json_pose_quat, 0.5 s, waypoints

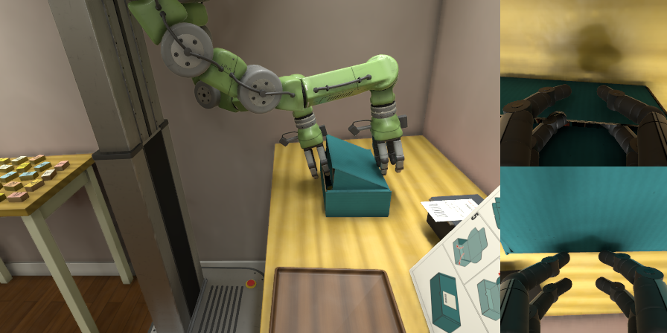R 611 -23 103, 16 0 -99, 1 100 1, 34, tips 19 -24 147, 18 26 149, -18 23 147, -18 -23 146. L 432 37 63, 26 -6 -96, 2 100 -6, 30, tips 18 23 147, 18 -23 146, -18 -23 146, -18 23 147. Base. Camera 366 -829 521, -15 88 -44, 99 12 -10
{"right": {"position": [0.611, -0.023, 0.103], "rotation": [0.082, 0.004, 0.997, 0.003], "gripper": 0.034, "thumb": [0.019, -0.024, 0.147], "index": [0.018, 0.026, 0.149], "middle": [-0.018, 0.023, 0.147], "ring": [-0.018, -0.023, 0.146]}, "left": {"position": [0.432, 0.037, 0.063], "rotation": [0.130, 0.004, 0.991, -0.032], "gripper": 0.030, "thumb": [0.018, 0.023, 0.147], "index": [0.018, -0.023, 0.146], "middle": [-0.018, -0.023, 0.146], "ring": [-0.018, 0.023, 0.147]}, "base": [0.000, 0.000, 0.000]}

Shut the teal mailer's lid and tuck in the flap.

{"right": {"position": [0.559, -0.038, 0.133], "rotation": [-0.001, 0.003, 1.000, 0.000], "gripper": 0.031, "thumb": [0.018, -0.023, 0.147], "index": [0.018, 0.024, 0.147], "ring": [-0.018, -0.023, 0.147]}, "left": {"position": [0.432, 0.037, 0.061], "rotation": [0.127, 0.002, 0.991, -0.033], "thumb": [0.018, 0.022, 0.147], "index": [0.018, -0.022, 0.146], "middle": [-0.018, -0.025, 0.146]}}
